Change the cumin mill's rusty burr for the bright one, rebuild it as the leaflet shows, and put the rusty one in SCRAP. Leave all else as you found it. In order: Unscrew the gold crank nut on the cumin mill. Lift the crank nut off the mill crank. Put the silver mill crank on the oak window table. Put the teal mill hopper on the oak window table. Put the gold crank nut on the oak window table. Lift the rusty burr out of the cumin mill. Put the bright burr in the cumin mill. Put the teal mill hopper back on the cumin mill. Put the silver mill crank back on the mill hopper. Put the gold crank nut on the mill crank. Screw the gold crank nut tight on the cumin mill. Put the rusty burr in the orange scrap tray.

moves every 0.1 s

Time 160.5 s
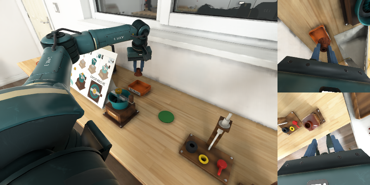C538 R586567252500600500554500416048e610507180 L500587407496597523401500483023e441535348 E548538

L513541527
L511540523
L508537517
L505530510
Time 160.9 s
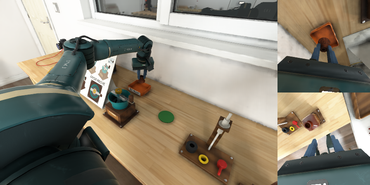C538 R586567252500600500554500416048e610507180 L504604416496597524401500483023e452540351 E548538

L502520504
L500510500
hold
hold
hold
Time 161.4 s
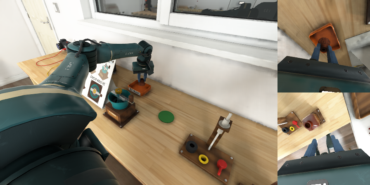C538 R586567252500600500554500416048e610507180 L504608417496597524401500483023e454543351 E548538

L502508500
L504518499
L504523498
L504522499
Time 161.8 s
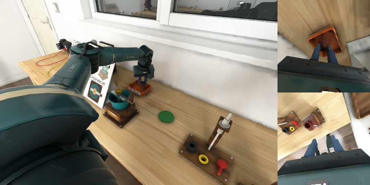C538 R586567252500600500554500416048e610507180 L505615416496597524401500483023e455545351 E548538

L503517499
L501512499
L500506500
hold
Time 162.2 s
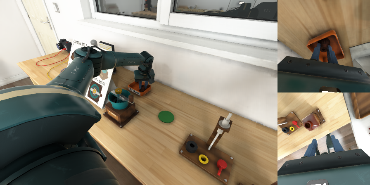C538 R586567252500600500554500416048e610507180 L506621416496597524401500483023e457548351 E548538

L500500500
hold
L500500500500500500515
hold
hold
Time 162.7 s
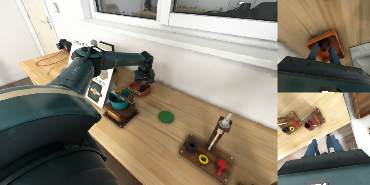C538 R586567252500600500554500416048e610507180 L506621416496597524401500483038e457548351 E548538

hold
L500499500
L500492500
L499484500500500500512
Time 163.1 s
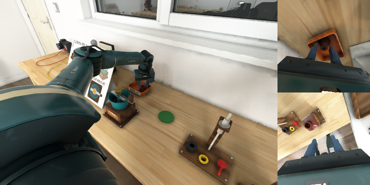C538 R586567252500600500554500416048e610507180 L506618416496597524401500483038e457547351 E548538

L498473501
L496463503e493483500
L495456503
L495454501
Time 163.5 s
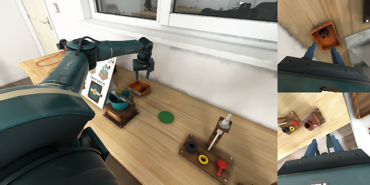C538 R586568252500600500554500416048e610507180 L505602417496597524401500483050e454541351 E548538

L497455495
L500457489
L503467483
L505480478500500500500
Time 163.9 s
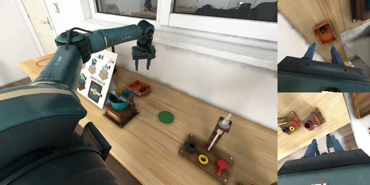C538 R586568252500600500554500416048e610507180 L505585411496597525401500484050e449535350 E548538

L507494475
L506505476
L505511483
L503513491
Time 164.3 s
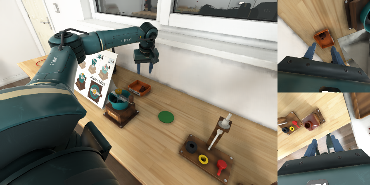C538 R586568252500600500554500416048e610507180 L507587403496597525401500484050e445536349 E548538

hold
L500503499
hold
hold
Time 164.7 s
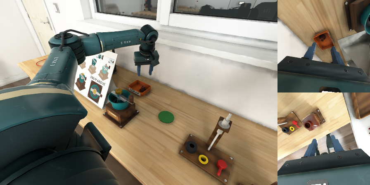C538 R586568252500600500554500416048e610507180 L507589402496597524401500484050e445536349 E548538

hold
hold
hold
hold
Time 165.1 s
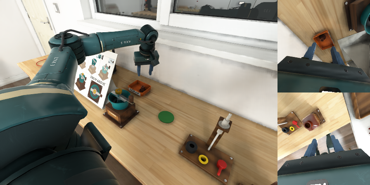C538 R586568252500600500554500416048e610507180 L507589402496597524401500484050e445536349 E548538

done
